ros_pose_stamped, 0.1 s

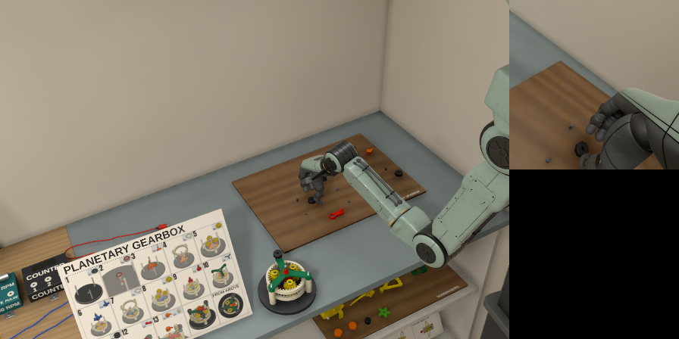R 635 207 56, 4 1 -100, 99 12 4, 31, tips 19 31 149, 31 81 150, 8 81 150, -13 49 79. Base. Camera -620 694 1271, 75 -18 -64, -30 -95 -8
pose: {position: {x: 0.6352, y: 0.2073, z: 0.0559}, orientation: {x: 0.665, y: 0.747, z: 0.016, w: 0.012}}
gripper: {position: 0.0311}
thumb: {thumb_x: 0.0192, thumb_y: 0.0311, thumb_z: 0.1488}
index: {index_x: 0.0308, index_y: 0.0813, index_z: 0.1501}
middle: {middle_x: 0.0080, middle_y: 0.0813, middle_z: 0.1500}
ring: {ring_x: -0.0133, ring_y: 0.0485, ring_z: 0.0794}
base: {forward: 0.0000, left: 0.0000, turn_left: 0.000}

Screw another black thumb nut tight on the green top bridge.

pose: {position: {x: 0.6347, y: 0.2082, z: 0.0546}, orientation: {x: 0.665, y: 0.746, z: 0.018, w: 0.015}}
thumb: {thumb_x: 0.0199, thumb_y: 0.0312, thumb_z: 0.1488}
index: {index_x: 0.0308, index_y: 0.0812, index_z: 0.1501}
middle: {middle_x: 0.0077, middle_y: 0.0821, middle_z: 0.1498}
